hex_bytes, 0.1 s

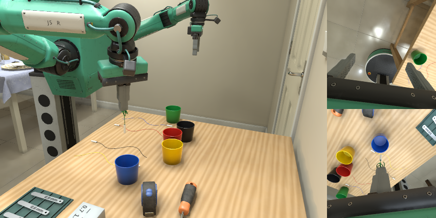R -101 229 607, -6 98 19, -89 3 -45, 0. L 162 179 1244, 0 100 0, -21 0 -98, 110. Camera 467, 1 36 93, 100 -2 0

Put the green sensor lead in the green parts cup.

7B57B081B8188057ECFFF800800800800800800000
